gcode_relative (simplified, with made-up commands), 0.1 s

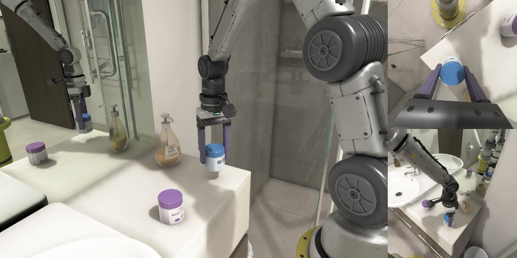R 258 -304 68, 0 1 -100, 88 47 0, 53. Camera 166 363 429, 20 -90 -38, -98 -19 -4

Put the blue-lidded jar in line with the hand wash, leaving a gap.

G91 G1 X17.2 Y6.9 Z1.0 A0.0 B0.0 C-1.9 S43.3
